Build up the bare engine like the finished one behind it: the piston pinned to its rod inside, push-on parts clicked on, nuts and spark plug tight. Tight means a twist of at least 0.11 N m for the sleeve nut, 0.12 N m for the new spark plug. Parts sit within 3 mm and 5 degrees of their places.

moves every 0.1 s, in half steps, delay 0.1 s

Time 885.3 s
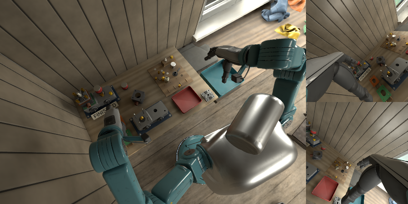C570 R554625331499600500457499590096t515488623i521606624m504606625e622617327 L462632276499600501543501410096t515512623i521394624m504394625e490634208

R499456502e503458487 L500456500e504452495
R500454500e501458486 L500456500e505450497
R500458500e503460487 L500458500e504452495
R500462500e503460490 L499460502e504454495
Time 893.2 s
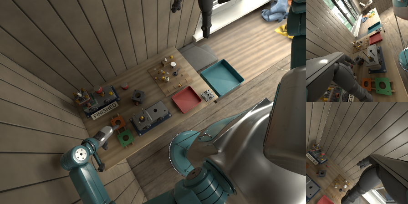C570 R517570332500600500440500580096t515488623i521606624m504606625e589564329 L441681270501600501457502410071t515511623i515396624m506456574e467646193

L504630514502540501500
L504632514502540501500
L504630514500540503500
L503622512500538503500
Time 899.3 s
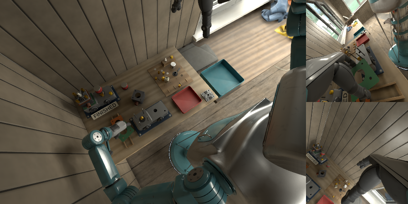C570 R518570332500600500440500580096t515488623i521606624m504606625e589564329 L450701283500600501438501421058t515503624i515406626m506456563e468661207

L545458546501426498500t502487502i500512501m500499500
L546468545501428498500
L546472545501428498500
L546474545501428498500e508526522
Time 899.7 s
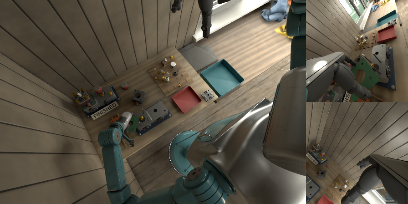C570 R518570332500600500440500580096t515488623i521606624m504606625e589564329 L459692292499600501486501401058t516503625i515406626m506455563e469658200

L546474545501426498500e509544546
L545486543503428500500t499487501
L540510542503432500500
L531528532501446498500
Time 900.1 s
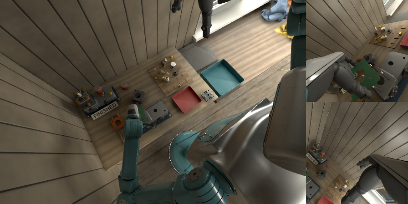C570 R518570332500600500440500580096t515488623i521606624m504606625e589564329 L468688300499600501531501405058t516503625i515406626m506455563e471666208

L516540518500470500500
L505538507
L500528500500498500500
L498514499
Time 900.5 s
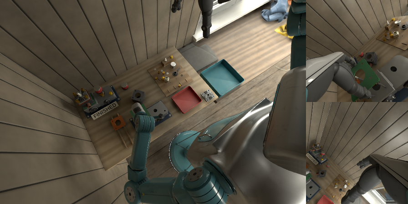C570 R518570332500600500440500580096t515488623i521606624m504606625e589564329 L472696304499600501554502416058t516503624i515406626m506455563e476674216

L500506500
hold
hold
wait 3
L500502500500500503500
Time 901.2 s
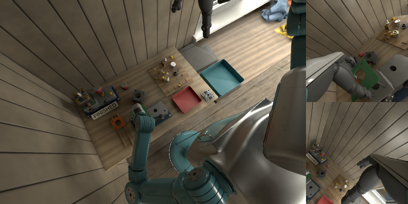C570 R518570332500600500440500580096t515488623i521606624m504606625e589564329 L472697304499600501554502416058t516503624i515406626m506455563e477674215

L498506499
L498508499
L498510499500500503500
L501512498
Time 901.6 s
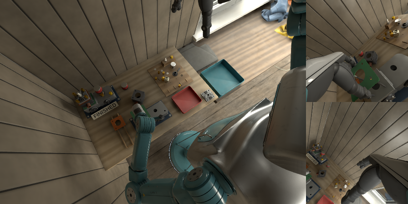C570 R518570332500600500440500580096t515488623i521606624m504606625e589564329 L472698304498600502554503416058t516503624i515406626m506455563e477675214

L503512500
L500510500
L500510500
L500510500
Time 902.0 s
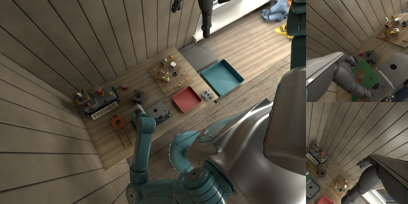C570 R518570332500600500440500580096t515488623i521606624m504606625e589564329 L472701304497600502554503416058t516503624i515406626m506455563e478675213

L500510500
L500508500
hold
L500502500
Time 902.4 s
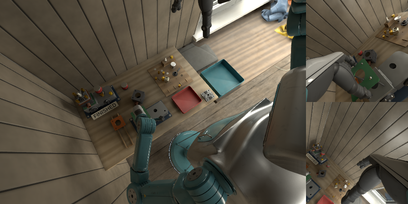C570 R518570332500600500440500580096t515488623i521606624m504606625e589564329 L472702304497600502554503416058t516503624i515406626m506455563e478676213

hold
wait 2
L500508500
L500518500
L500526500
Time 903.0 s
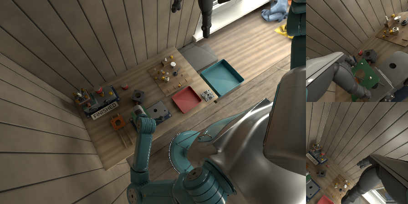C570 R518570332500600500440500580096t515488623i521606624m504606625e589564329 L472703304497600502554503416058t516503624i515406626m506455563e479676213

L500528500
L500530500
L500528500
L500530500
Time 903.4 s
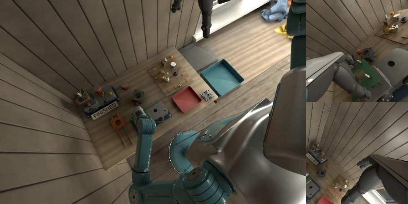C570 R518570332500600500440500580096t515488623i521606624m504606625e589564329 L472709304497600502554503416058t516503624i515406626m506455563e480677211

L500530500
L500530500
L500528500
L500528500
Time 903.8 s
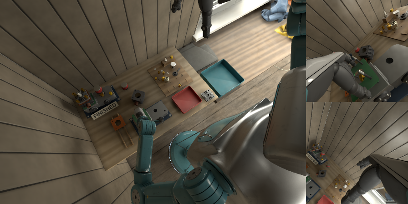C570 R518570332500600500440500580096t515488623i521606624m504606625e589564329 L472715304497600502554503416058t516503624i515406626m506455563e482679210

L500528500
L500528500t499487501i501512501
L500526500
L501518498
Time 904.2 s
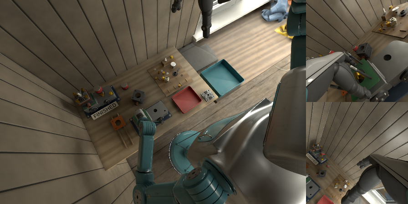C570 R518570332500600500440500580096t515488623i521606624m504606625e589564329 L472721304497600502554503416058t515503624i515406626m506455563e484680210

L500510500
L500504500
L500504500
hold
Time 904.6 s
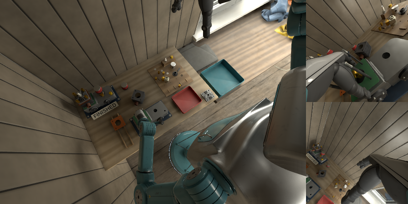C570 R518570332500600500440500580096t515488623i521606624m504606625e589564329 L472723304497600502554503416058t514503624i516406626m506455563e485681209

hold
L500500500
hold
Lt502487502i500512501
hold
L500500500
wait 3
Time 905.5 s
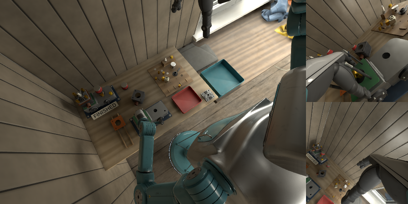C570 R518570332500600500440500580096t515488623i521606624m504606625e589564329 L472723304497600502554503416058t515503624i515406625m506455563e485681210

Lt501488501i500511501
L500502500500500500500t501494501i500505501
Lt500501500i501500500
Li500499500
Lt500502500i500499500
L500500500t500502500i500498500
Lt500503500i500497500
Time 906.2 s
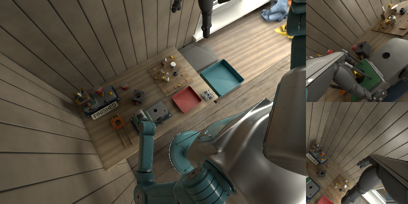C570 R518570332500600500440500580096t515488623i521606624m504606625e589564329 L472723304497600501554503416062t515506624i515403625m506455563e485681210

Lt501506499i500494499m500501505
Lm500502507
Lt500501500m500503505
Lm500500507
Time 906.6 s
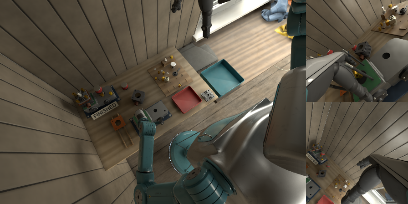C570 R518570332500600500440500580096t515488623i521606624m504606625e589564329 L472723304497600502554503416069t515511623i515398625m506457567e485681210

L500496500m500499507
L500486500m500499508
L500464500500498500500m500499506
L500438500m500499502
